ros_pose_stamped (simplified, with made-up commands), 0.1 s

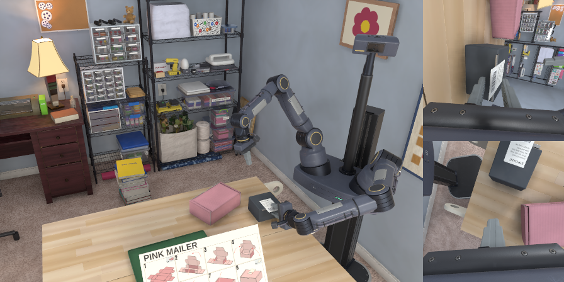R 439 -312 203, -13 21 -97, 99 2 -13, 0. L 521 -95 79, -39 -85 -34, -14 -31 94, 30. Base. Camera 1707 611 1120, -65 -60 -46, -68 73 1
right_pose: {position: {x: 0.4391, y: -0.3115, z: 0.2033}, orientation: {x: -0.700, y: -0.704, z: -0.027, w: 0.121}}
right_gripper: {position: 0.0000}
left_pose: {position: {x: 0.5213, y: -0.0949, z: 0.0789}, orientation: {x: 0.801, y: -0.173, z: -0.121, w: 0.559}}
left_gripper: {position: 0.0295}
base: {forward: 0.0000, left: 0.0000, turn_left: 0.000}

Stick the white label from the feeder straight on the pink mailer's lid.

right_pose: {position: {x: 0.4390, y: -0.3118, z: 0.2033}, orientation: {x: -0.700, y: -0.704, z: -0.027, w: 0.121}}
right_gripper: {position: 0.0002}
left_pose: {position: {x: 0.5214, y: -0.0947, z: 0.0790}, orientation: {x: 0.802, y: -0.173, z: -0.121, w: 0.559}}
left_gripper: {position: 0.0000}
base: {forward: 0.0001, left: 0.0000, turn_left: 0.000}
